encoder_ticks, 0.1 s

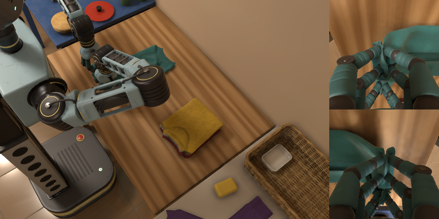R joints 109 29 -121 131 -92 53 99, 307 -35 88, 0 17 -98, -100 0 0, 2, tips 18 -6 131, 19 12 131, -19 7 133, -19 -9 133. L joints 94 41 -108 133 -99 67 93, 312 64 87, 0 -17 -99, 100 0 0, 0, tips 18 6 130, 19 -11 131, -19 -6 132, -19 9 132. Torso joints 666. Base. Camera 37 -725 1128, 33 37 -87, 81 -59 6
3291,2376,675,3538,996,2655,3170,2,18,-6,131,19,12,131,-19,7,133,-19,-9,133,3117,2519,814,3564,918,2807,3101,0,18,6,130,19,-11,131,-19,-6,132,-19,9,132,666,0,0,2048

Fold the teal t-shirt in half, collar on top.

3319,2391,696,3491,1080,2676,3082,0,18,22,113,19,-28,102,-19,-37,97,-19,34,99,3143,2519,850,3515,989,2829,3039,0,18,-20,113,19,27,103,-19,34,99,-19,-32,100,666,0,0,2048
